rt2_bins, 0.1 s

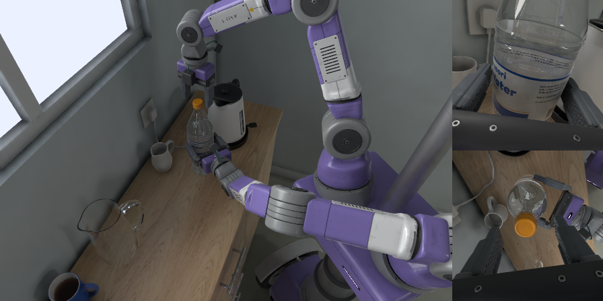R 304 -502 331, 1 -1 -100, -58 81 -2, 70. L 304 -495 143, 9 -99 -11, -100 -9 0, 94. Camera 548 234 951, -28 -61 -74, -91 42 0

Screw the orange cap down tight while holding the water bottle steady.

0 125 133 135 120 122 128 66 127 140 128 128 128 128 0
